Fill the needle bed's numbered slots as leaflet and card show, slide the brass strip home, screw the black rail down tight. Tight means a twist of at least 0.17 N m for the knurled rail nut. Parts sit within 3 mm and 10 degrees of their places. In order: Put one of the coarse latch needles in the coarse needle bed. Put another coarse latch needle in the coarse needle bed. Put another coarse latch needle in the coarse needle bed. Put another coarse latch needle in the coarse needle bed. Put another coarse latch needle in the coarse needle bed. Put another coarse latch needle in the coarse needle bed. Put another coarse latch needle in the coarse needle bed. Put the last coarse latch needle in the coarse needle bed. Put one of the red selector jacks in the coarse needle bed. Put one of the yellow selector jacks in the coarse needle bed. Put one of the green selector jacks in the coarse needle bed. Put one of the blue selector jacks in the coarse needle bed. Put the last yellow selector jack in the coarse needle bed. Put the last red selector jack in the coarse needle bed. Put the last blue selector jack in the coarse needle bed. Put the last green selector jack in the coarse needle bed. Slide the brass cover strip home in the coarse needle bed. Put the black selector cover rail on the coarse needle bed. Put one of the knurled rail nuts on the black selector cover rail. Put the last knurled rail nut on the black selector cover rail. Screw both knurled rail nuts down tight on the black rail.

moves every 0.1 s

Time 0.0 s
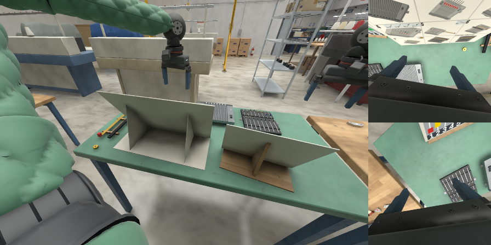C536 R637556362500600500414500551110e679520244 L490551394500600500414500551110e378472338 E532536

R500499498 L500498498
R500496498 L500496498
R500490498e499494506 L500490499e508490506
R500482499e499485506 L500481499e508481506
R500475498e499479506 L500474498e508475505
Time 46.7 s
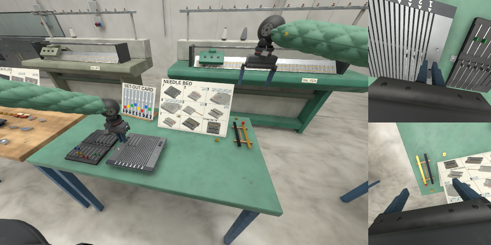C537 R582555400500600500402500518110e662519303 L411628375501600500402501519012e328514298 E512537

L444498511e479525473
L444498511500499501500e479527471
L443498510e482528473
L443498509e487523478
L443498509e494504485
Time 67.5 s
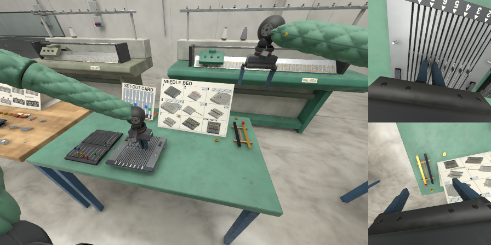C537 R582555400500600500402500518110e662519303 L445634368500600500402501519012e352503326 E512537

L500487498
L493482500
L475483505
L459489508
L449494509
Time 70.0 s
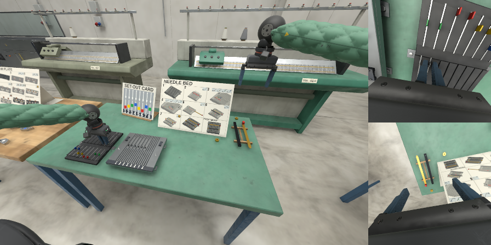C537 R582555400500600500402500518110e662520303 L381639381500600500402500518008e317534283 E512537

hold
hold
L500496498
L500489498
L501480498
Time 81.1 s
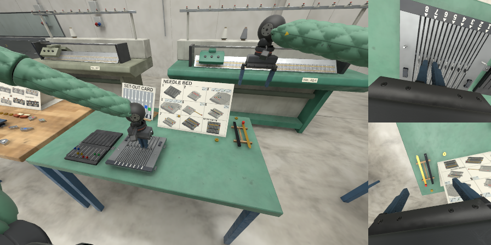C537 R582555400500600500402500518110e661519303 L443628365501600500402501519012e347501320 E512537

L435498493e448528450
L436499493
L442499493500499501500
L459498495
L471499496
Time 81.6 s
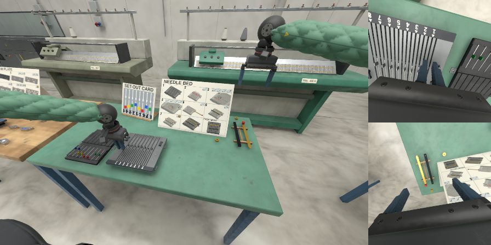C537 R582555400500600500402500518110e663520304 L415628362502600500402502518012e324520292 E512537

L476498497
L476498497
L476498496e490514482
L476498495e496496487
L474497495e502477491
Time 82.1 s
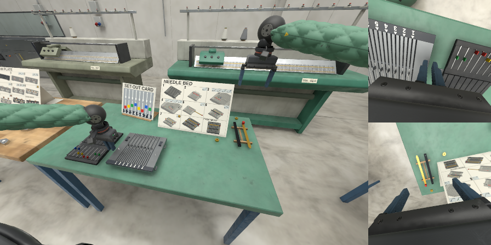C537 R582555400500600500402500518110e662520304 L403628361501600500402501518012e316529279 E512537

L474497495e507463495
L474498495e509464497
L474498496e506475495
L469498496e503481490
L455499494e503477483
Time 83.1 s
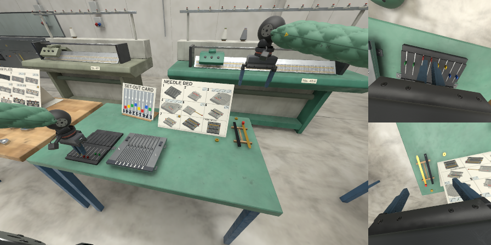C537 R582555401500600500402500518110e662520304 L365633356501600500402501518012e321501265 E512537

L499509499
hold
hold
hold
hold
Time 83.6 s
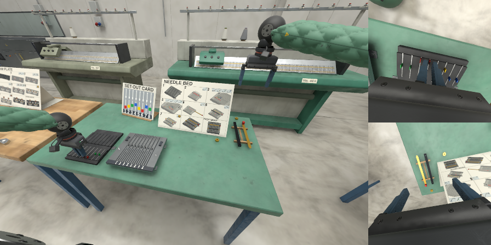C537 R582555400500600500402500518110e662520304 L365635356500600500402500518012e320504264 E512537

hold
hold
hold
hold
L501498498
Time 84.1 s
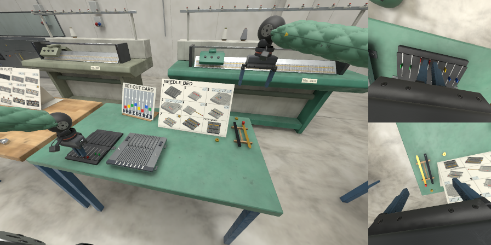C537 R582555400500600500402500518110e662520304 L365635356500600500402500518012e320504264 E512537

L501503498501500500500
L501507498
L501508498
L500505499500500500488
hold
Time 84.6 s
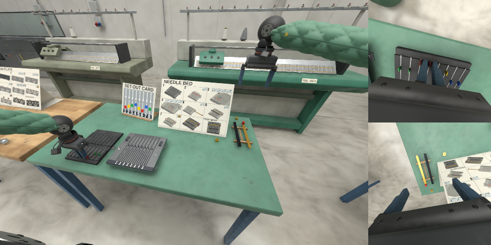C537 R582555400500600500402500518110e662520304 L365639356500600500402500518003e319506265 E512537

hold
hold
L501497499
L501490499
L503480498
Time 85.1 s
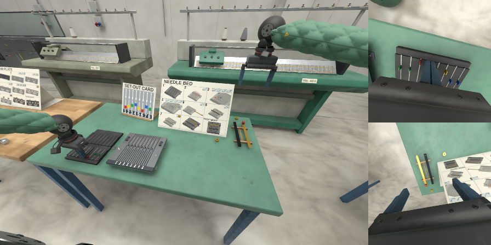C537 R582555400500600500402500518110e663520304 L365637356500600500402500518001e320506265 E512537

L512470497
L524466495501500500500
L539476493
L551487491501500500500e497514515
L557497491501500499500e494526522
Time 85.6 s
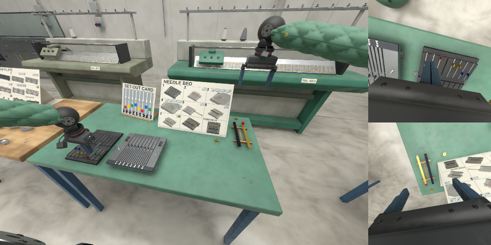C537 R582555401500600500402500518110e662520304 L382626354500600502402500518001e321502265 E512537

L557499491
L558500490501501499500
L555499490502501500500
L541499491e492552521
L526501494e493544515
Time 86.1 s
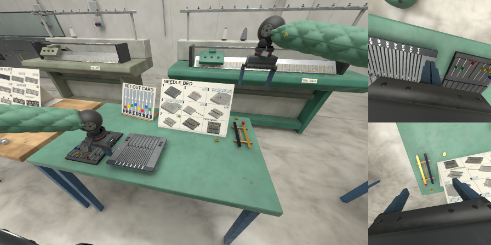C537 R582555400500600500402500518110e662520304 L408626350500600504402499519001e317521275 E512537

L517502496e493545510
L514502495e494543507
L513502495e498525510
L512503496501500499500e505508515
L508507497e507495516
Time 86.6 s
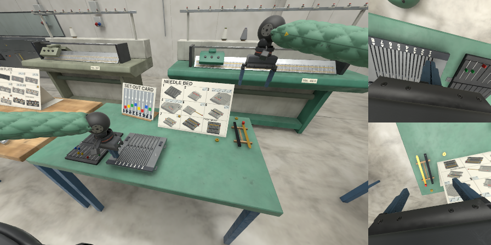C537 R582555400500600500402500518110e662519304 L416629349501600504402500519001e315535279 E512537

L504509498e506491514
L501504498e505490511
Le504492508
hold
hold
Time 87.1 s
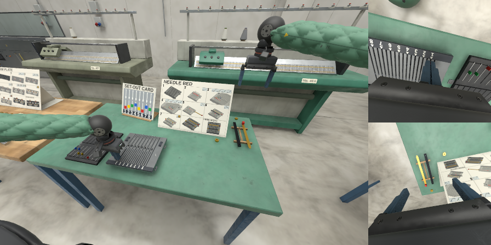C537 R582556400500600500402500518110e662520304 L416632349501600504402500519001e316536281 E512537

hold
hold
L498497498
hold
L498498497
hold
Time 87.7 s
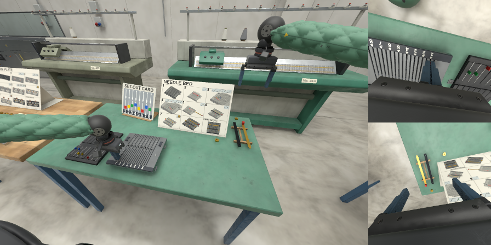C537 R582556400500600500402500518110e662520304 L416632349501600504402500519001e315537280 E512537

hold
L499499498500501501500
L499501498
L499502498
L499502498
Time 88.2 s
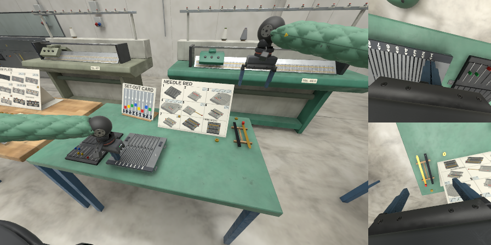C537 R582556400500600500402500518110e662520304 L416633349500600504402500520001e316535281 E512537

L499501498
L499500498499500500500
L499500498497500501500
L500500498496500501500
L500500499497500501500
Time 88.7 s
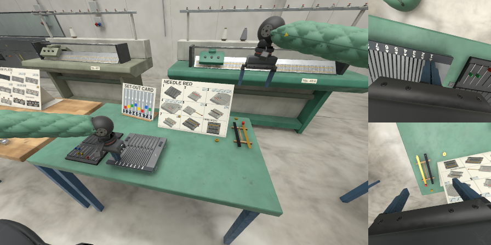C537 R582556400500600500402500518110e662520304 L416634349500600500402500519001e318531285 E512537

hold
hold
hold
L499498498500500500511
hold
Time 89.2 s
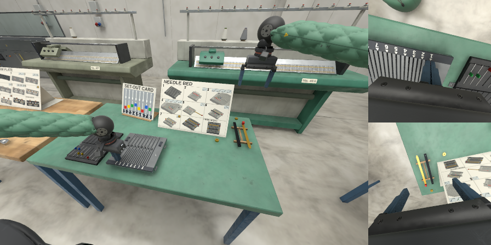C537 R582556400500600500402500518110e662520304 L416634349500600500402500520001e318530285 E512537

hold
hold
hold
hold
L499494498
L499486498
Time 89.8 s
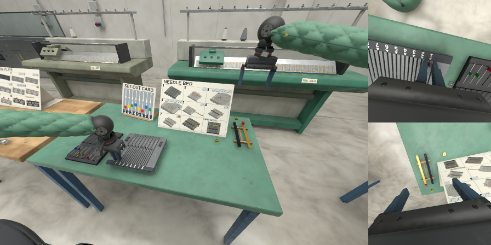C537 R582556400500600500402500518110e662520304 L415633349500600500402500520012e318530285 E512537

L496483499
L491487500
L486493500500499500500e492524486
L484495500e492530484
L485496500e498504492
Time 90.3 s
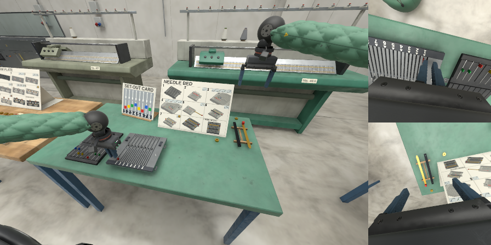C537 R582555400500600500402500518110e662519304 L411629350501600500402501519012e314542276 E512537

L485495501e502477498
L486494501e503471500
L480497502e504471497
L466498505
L455498507
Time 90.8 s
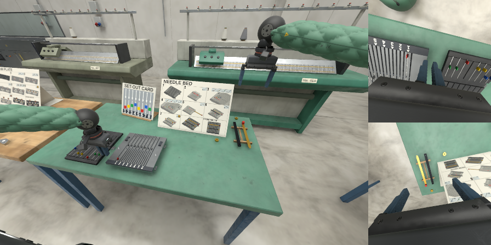C537 R582555400500600500402500518110e662520304 L398628352500600500402500519012e316521273 E512537

L446497510
L439498512
L433498514
L431499514
L438503512
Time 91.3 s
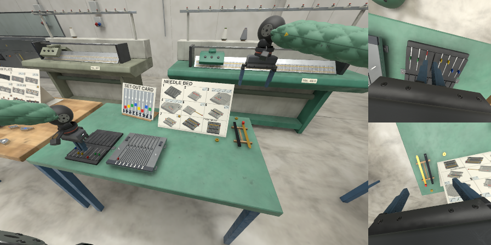C537 R582555400500600500402500518110e662520304 L365628359500600500402500519012e320504263 E512537

L450510509
L468515506501499501500
L485517503e496515510
L496512500
hold
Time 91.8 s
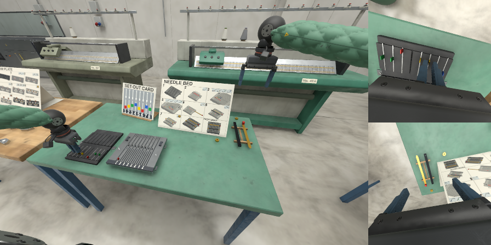C537 R582555400500600500402500518110e663520304 L353635361500600500402500518012e319506263 E512537

hold
L501497498500500500500
hold
hold
L500502499
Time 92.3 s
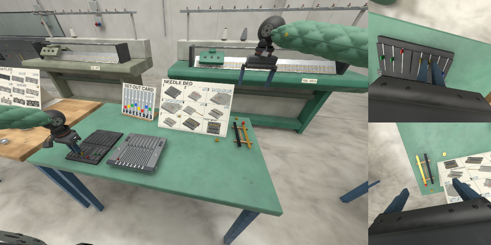C537 R582555400500600500402500518110e662520304 L353635361500600500402500518012e319506263 E512537

L501506499
L501508499
L501507499500500500488
hold
L501500498
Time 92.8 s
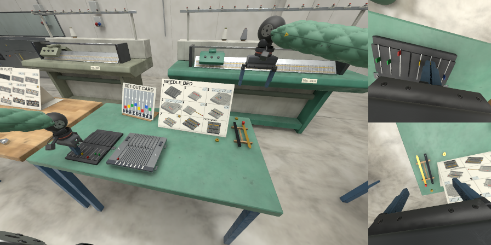C537 R582555400500600500402500518110e662520304 L353639361500600500402500518001e318509264 E512537

hold
hold
L500493499
L500484499
L507474498
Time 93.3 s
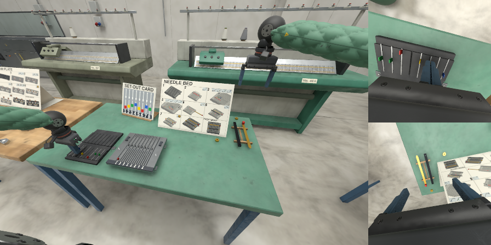C537 R582555400500600500402500518110e663520304 L353635361500600500402500518001e319507263 E512537

L519465496
L535470493501501500500
L551483491
L561495489501500499500e497517517
L562499489501500499500
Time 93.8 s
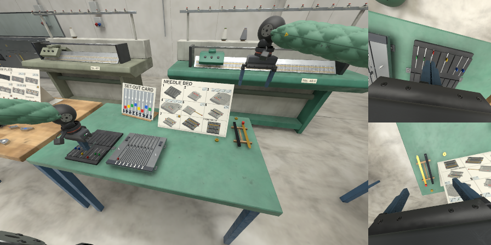C537 R582555401500600500402500518110e662520304 L376626358500600501402500518001e320504264 E512537

L563499488
L563498488502500500500
L553498489
L534498493
L521498496
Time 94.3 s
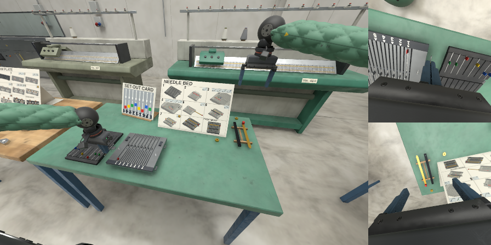C537 R582555400500600500402500518110e662520304 L402626354500600503402499518001e316521272 E512537

L517498496500501499500
L517499495e496534510
L516499495e496536509
L516498495501500500500e499527511
L517498495e504510516
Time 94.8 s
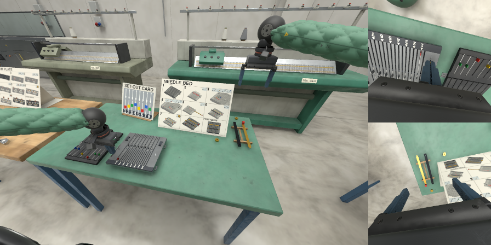C537 R582555400500600500402500518110e662520304 L410626353500600504402500519001e315533276 E512537

L519500494e511485525
L521503494e518465533
L523503495e522458537
L520505495e519469532
L513508496
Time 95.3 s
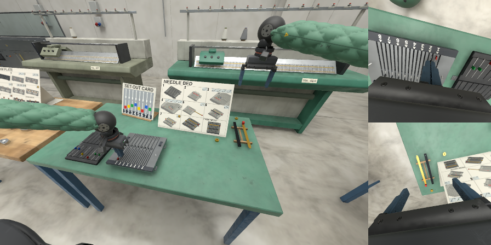C537 R582556400500600500402500518110e662520304 L420629351500600504402499519001e321522289 E512537

L505508497
hold
hold
hold
hold
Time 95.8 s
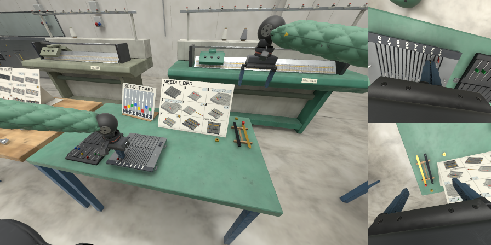C537 R582555400500600500402500518110e662520304 L421631351501600504402500519001e323521291 E512537

hold
L500500500
L500502500501500500500
L500503499
L500502498
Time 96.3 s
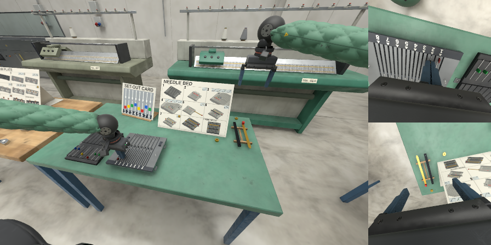C537 R582555400500600500402500518110e662520304 L421633351501600504402500519001e323521292 E512537

L500501498
L500501499
L500501499498500501500
L500501499496500501500
L501500499496500501500
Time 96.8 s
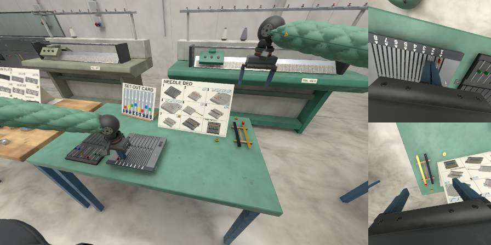C537 R582555400500600500402500518110e662520304 L421634352500600501402500519001e324519295 E512537

L500499499498500500500
hold
hold
L500499498500500500511
hold
